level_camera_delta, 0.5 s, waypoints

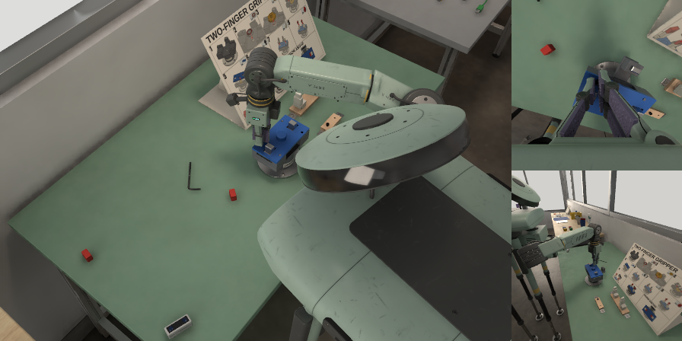R 12 1052 889, 0 100 0, 26 0 97, 5. Base. Camera 1173, 0 80 60, 100 0 0

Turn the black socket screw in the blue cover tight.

R501500501500427500507 B500500500
